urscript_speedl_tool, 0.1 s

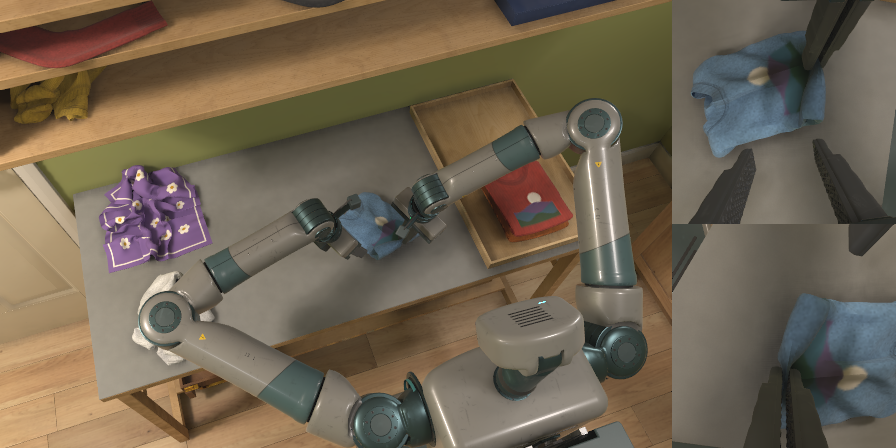R 166 1321 705, -12 98 12, -67 -17 72, 6. L 30 1273 662, 33 91 27, 66 -2 -75, 60. Base. Camera 2191, -1 87 49, 100 1 0

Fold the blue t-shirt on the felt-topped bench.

speedl(in_tool([0.000, 0.000, 0.000, 0.00, 0.00, 0.00]), a=5) # right
rq_move(241) # right
speedl(in_tool([0.042, 0.076, 0.066, -0.06, 0.09, 0.13]), a=5) # left
rq_move(136) # left
set_base([0.000, 0.000, 0.00])
